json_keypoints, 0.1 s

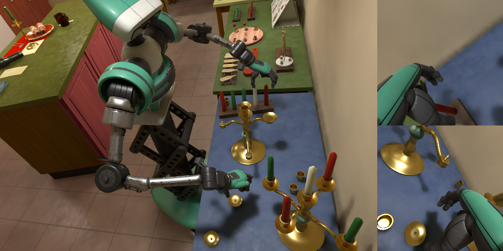R 386 -337 103, 0 0 -100, 73 68 0, 74, tips 15 2 124, 24 91 125, 6 91 126, -10 40 66, -21 39 60. L 481 167 205, 0 0 -100, -100 0 0, 71, tips 15 -4 125, 24 -89 126, 6 -90 126, -10 -40 66, -21 -39 60. Base. Camera 503 -861 1022, -29 65 -70, 96 20 -22
{"right": {"points": [385.7, -337.0, 222.7, 351.5, -368.5, 102.6, 420.3, -304.8, 102.9], "thumb": [14.9, 2.1, 124.5], "index": [24.1, 90.9, 125.3], "middle": [6.3, 90.8, 125.6], "ring": [-10.2, 40.4, 66.1], "little": [-21.1, 39.2, 59.5]}, "left": {"points": [481.2, 166.7, 325.3, 435.8, 166.6, 205.2, 526.9, 166.8, 205.4], "thumb": [15.0, -3.6, 124.5], "index": [24.0, -89.5, 125.8], "middle": [6.1, -90.1, 125.9], "ring": [-9.9, -40.2, 66.0], "little": [-21.4, -38.9, 59.6]}, "base": [0.0, 0.0, 0.000]}

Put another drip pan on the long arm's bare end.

{"right": {"points": [375.9, -340.3, 177.4, 340.2, -370.3, 57.2, 411.9, -309.5, 57.6], "thumb": [14.9, 1.9, 124.5], "index": [24.1, 90.3, 125.2], "middle": [6.3, 91.0, 125.6], "ring": [-10.3, 40.8, 65.7], "little": [-20.8, 39.3, 59.5]}, "left": {"points": [480.0, 166.1, 326.0, 435.1, 166.3, 205.7, 526.2, 166.4, 206.2], "thumb": [15.1, -4.6, 124.5], "index": [24.0, -89.6, 125.8], "middle": [6.1, -90.3, 125.9], "ring": [-10.0, -40.6, 65.5], "little": [-21.3, -39.4, 59.0]}}
